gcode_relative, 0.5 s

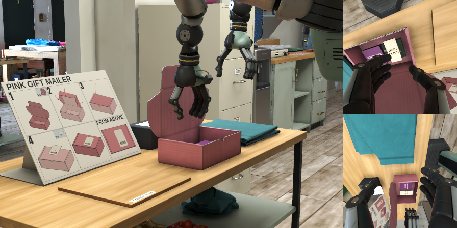R 541 -262 243, 0 15 -99, -100 1 0, 96, tips 0 -60 146, 23 54 147, 0 54 147, -23 54 147. L 514 84 157, 6 -8 -99, 39 92 -5, 38, tips 0 29 144, 23 -27 146, 0 -27 146, -23 -27 147. Camera -316 1409 433, 55 -82 -18, -83 -56 0

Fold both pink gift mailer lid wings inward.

T1 G91 G1 X21.7 Y43.5 Z12.2 A5.0 B-0.1 C-0.3 S62.0
T1 M100 (thumb) 0.0 12.0 0.3
T1 M100 (index) 0.0 -17.2 0.5
T1 M100 (middle) 0.0 -17.2 0.5
T1 M100 (ring) 0.0 -17.2 0.5
T2 G91 G1 X10.8 Y57.2 Z61.3 A-4.0 B-8.1 C-38.1 S27.5
T2 M100 (thumb) 0.0 3.7 2.7
T2 M100 (index) 0.0 0.5 1.8
T2 M100 (middle) 0.0 1.7 0.8
T2 M100 (ring) 0.0 1.6 0.9
